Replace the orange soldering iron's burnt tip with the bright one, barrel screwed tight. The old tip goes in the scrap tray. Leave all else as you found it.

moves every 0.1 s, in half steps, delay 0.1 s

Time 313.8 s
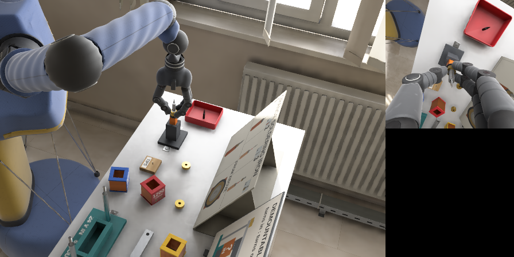C544 R498759544500600500600500496008t500484676i515514677m485515678e445647452

Rt500514494m500487495
R499496502500496500500t500507497i500495498m500494497
R499496502500494500500t500499500i500501500m500501500
R499496502500490500500t500498500i500502500m500502500
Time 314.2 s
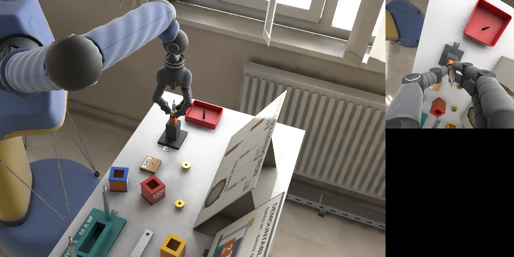C544 R498759544500600500600500498009t500484676i515514677m485515678e445647452

R499496502500480500500t500498500i500503500m500502500
R499496502500452500500t500497500i500504500m500503500
R498498499500426500500t500495500i500506500m500506500e497504494
R498498499500412500500m500505500
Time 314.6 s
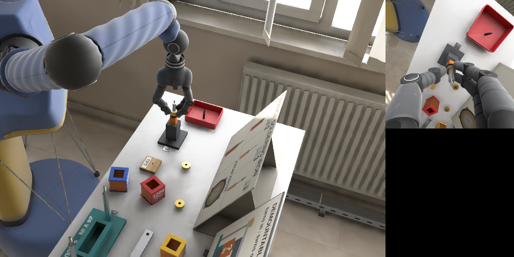C544 R499758544500600500597500524016t500480676i515518678m485518678e444646453

R498498499500408500500m500503500e497504494
R498496499500406500500
R498498499500406500500
R500498500500406500500e498498499
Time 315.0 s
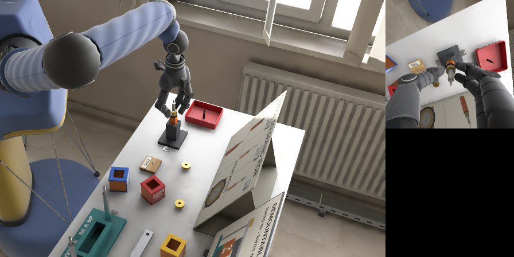C544 R499758543500600500559500581023t500477676i515522678m485522678e443645453

R499498502500406500500
R499498502500408500500e498500499
R499496502500406500500
R502496501499406502500
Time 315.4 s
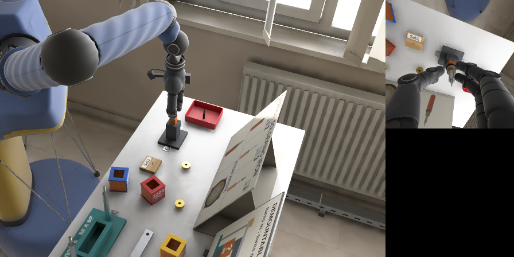C544 R499759543500600500492500600023t500477676i515522678m485522678e442644453

R501496503499406502500e499498502
R501498503500406500500
R499498502500406500500
R499496502500406500500e500496500
